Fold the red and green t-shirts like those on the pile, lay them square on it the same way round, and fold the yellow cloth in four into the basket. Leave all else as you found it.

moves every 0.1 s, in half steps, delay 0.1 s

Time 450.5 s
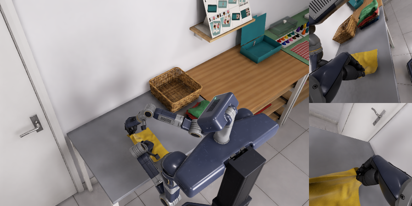C546 R461866540496600500400496507000t515540624i523550626m504548625r487547621l472549609e563832520 L490866499496600505459503409000t515460626i520448626m503450627r488453622l472451609e518858426

hold
R502498500500500502500 L504498500498500504500
R504500502496500506500 L506500500496500508500
R510500504492500512500 L508500504492500512500
R514502507487500518500 L512502506489500518500
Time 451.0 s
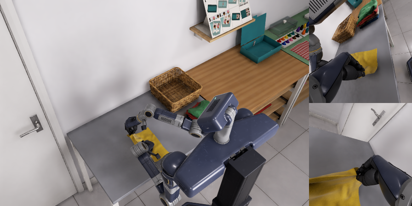C546 R462866540493600498400493507000t515540624i523550626m504548625r487547621l472549609e565834520 L490866499493600503459500409000t515460626i520448626m503450627r488453622l472451609e518858427

R516506509485500521500 L518504511485500521500
R520506513483500523500 L520506513483500523500
R521508515483500525500 L521508515481500525500
R523510515481500525500 L523510515481500525500
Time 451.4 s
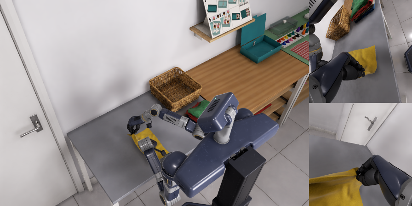C546 R464867542477596487403478509000t515540624i523550626m504548625r487547621l472549609e572840518 L492867502477597491460482410000t515460626i520448626m503450627r488453622l472451609e517858430

R525514515481500525500 L527514515483500525500
R527516517483500523500 L527516517485500525500
R529518519485500521500 L527516517485500521500
R527516517487500520500 L527516517487500520500
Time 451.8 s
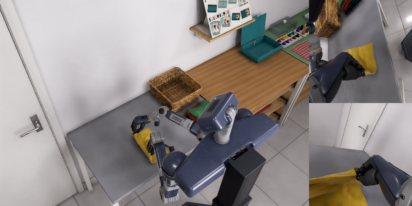C546 R469870545460588474408462513000t515540624i523550626m504548625r487547621l472549609e578845515 L497870505459589479465464413000t515460626i520448626m503450627r488453622l472451609e517857433

R525518517487500518500 L527516517489500518500
R525518515489500516500 L527518517489500514500
R525518515492500512500 L525518517492500512500
R525516515494500510500 L525516515494500510500
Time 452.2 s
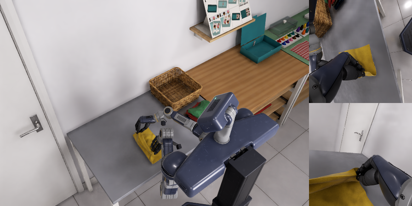C546 R474874549450580467414452517000t515540624i523550626m504548625r487547621l472549609e581847514 L502874509449581471471452417000t515460626i520448626m503450627r488453622l472451609e517857438

R525514515494500508500 L525516515496500508500
R523516515494500508500 L527516517496500508500e509496518
R523516515496500506500 L525516517496500506500
R523514515496500506500 L525514515496500504500
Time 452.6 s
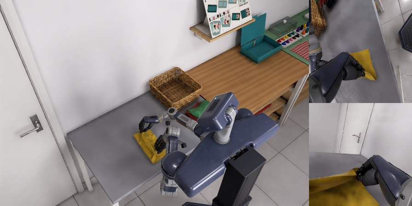C546 R479878553445575464417448519000t514540624i523550626m504548625r487547621l472549609e582847514 L508878513444576468474447419000t515460626i520448626m503450627r488453622l472451609e518856442

R522512513 L522514513498500504500
R518510511498500502500 L520512511
R514506507 L514506507500500502500
R508504504 L508504502
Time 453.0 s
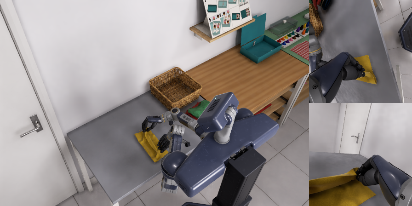C546 R483880556443573462418446520000t514540624i523550626m504548625r487547621l472549609e583847515 L512881516442574467475445420000t515460626i520448626m503450627r488453622l472451609e519855444

R504502500 L504502500
hold
hold
hold
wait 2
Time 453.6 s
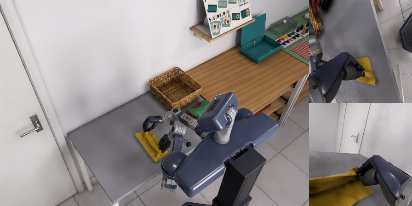C546 R484881556443573462418446520000t514540624i523550626m504548625r487547621l472549609e583847515 L513881516442574467475445420000t515460626i520448626m503450627r488453622l472451609e519855444

R498498496
L498500496
hold
L500498498
hold
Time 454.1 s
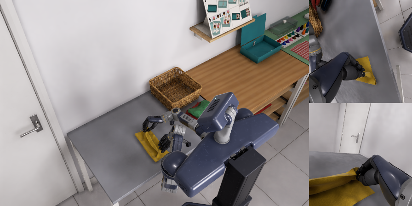C546 R484881556443573462418446520000t514540624i523550626m504548625r487547621l472549609e583847515 L512881516442574467475445420000t515460626i520448626m503450627r488453622l472451609e519855444

hold
R500496498 L498498498
R498494496 L496494496
R494490494 L494490492
R492488492 L490486490
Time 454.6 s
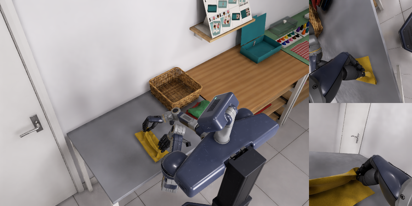C546 R483880556443573462418446520000t514540624i523550626m504548625r487547621l472549609e583847515 L512880515442574467475445420000t515460626i520448626m503450627r488453622l472451609e519855444

R490486490 L486484487
R488486490 L485482485498502500500
R488486490 L483482485
R488486490 L481486485500500498500
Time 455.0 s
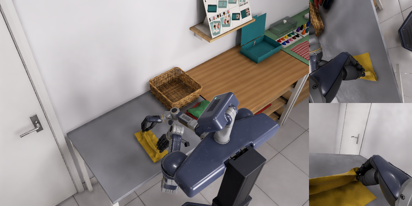C546 R481877554443573462418446520000t514540624i523550626m504548625r487547621l472549609e582847514 L509877513441574467475444421000t515460626i520448626m503450627r488453622l472451609e518855443

R488488488 L481488483
R486490487502500498500e500498504 L481488483502500498500
R486490487 L481488483502500498500
R488492490502500498500 L481490483502500498500
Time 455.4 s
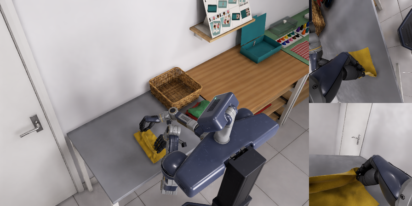C546 R478875552444574463418447520000t514540624i523550626m504548625r487547621l472549609e582847514 L505874510443575468474446420000t515460626i520448626m503450627r488453622l472451609e517856440

R492502492502500498500 L486498489
R498510498 L494510494
R504518500 L502518498
R508520502500500502500 L508522502
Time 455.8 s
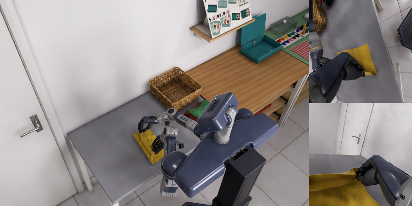C546 R477877551444574463417448519000t514540624i523550626m504548625r487547621l472549609e581847514 L502875508443576468473446420000t515460626i520448626m503450627r488453622l472451609e517857438

R512520506498500504500 L514522507498500504500
R516516509496500504500 L516520509496500506500
R516512511 L518516513
R516510511 L520514513
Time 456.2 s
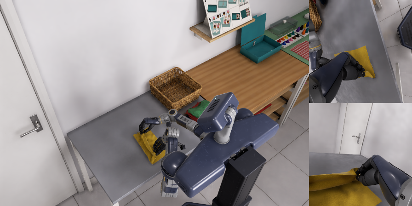C546 R479881553443572462418446521000t514540624i523550626m504548625r487547621l472549609e581847515 L505880511441574466475444421000t515460626i520448626m503450627r488453622l472451609e518856439

R516508509 L522512511
R516506507 L522510511
R514504507 L518508511
R512502506 L516506511
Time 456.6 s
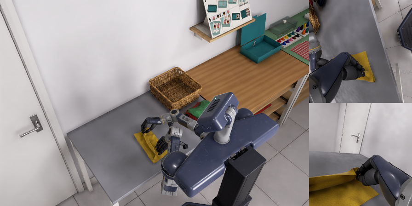C546 R482883555443572462418446521000t514540624i523550626m504548625r487547621l472549609e582847515 L509883513441574466475444421000t515460626i520448626m503450627r488453622l472451609e518856441

R508500504 L512504506
L508502502
R502500498
hold
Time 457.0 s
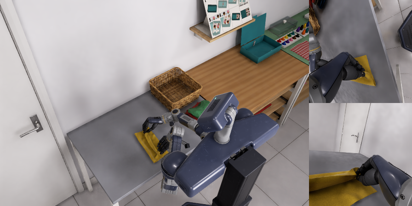C546 R484883556443573462418446520000t514540624i523550626m504548625r487547621l472549609e583846516 L511884515441574466475444421000t515460626i520448626m503450627r488453622l472451609e519855442

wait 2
R500498498
R498498496
R496500496
R494500494
